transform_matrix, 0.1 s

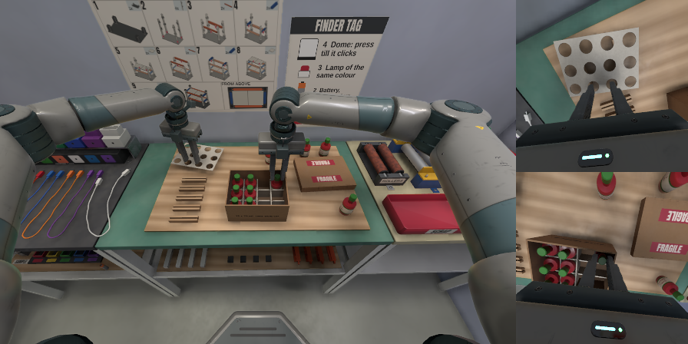R 575 -65 105, 0 0 -100, 0 -100 0, 22. L 701 266 60, 1 0 -100, -22 -98 0, 38. Base. Head 0 48. Camera 136 1 611, 67 0 -74, 0 -100 0
right matrix: 1.000 0.003 0.001 0.575 0.003 -1.000 0.003 -0.065 0.001 -0.003 -1.000 0.105; gripper: 0.022
left matrix: 0.976 -0.220 0.005 0.701 -0.220 -0.976 0.000 0.266 0.005 -0.001 -1.000 0.060; gripper: 0.038
base: 0.000 0.000 0.000
head: 0.000 0.833

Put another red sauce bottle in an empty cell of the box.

right matrix: 1.000 0.003 0.001 0.580 0.003 -1.000 0.003 -0.065 0.001 -0.003 -1.000 0.125; gripper: 0.034
